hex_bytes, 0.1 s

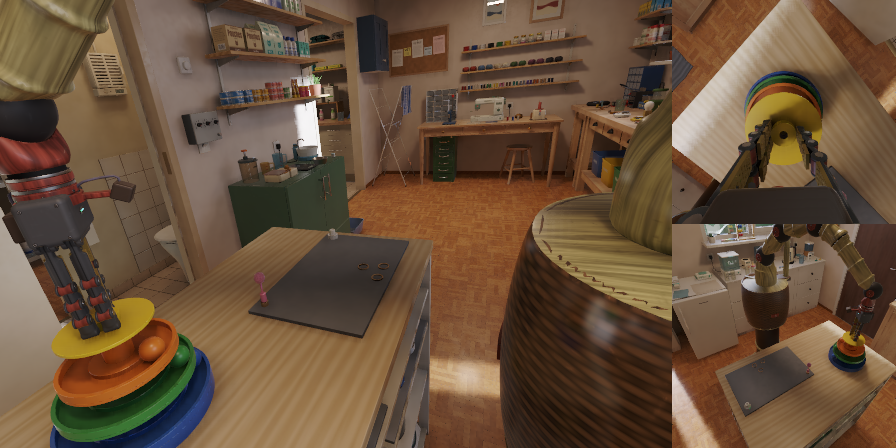R -367 261 391, 0 100 0, -43 0 90, 37. Base. Camera 458, -4 37 93, 100 10 0

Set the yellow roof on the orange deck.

7FE800847800800800CA0800800800
